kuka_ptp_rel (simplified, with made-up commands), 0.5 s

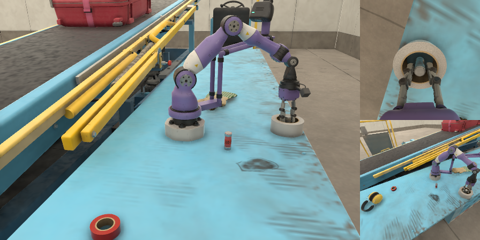R joints -61 36 89 10 53 71, 208 318 799, 10 -3 -99, -31 -95 0, 29. Camera 801 -568 1186, -77 52 -36, 57 82 -1

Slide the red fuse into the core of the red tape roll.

PTP_REL {A1 -0.08, A2 -4.29, A3 -0.66, A4 2.48, A5 5.49, A6 -1.09}
GRIP(37.3)
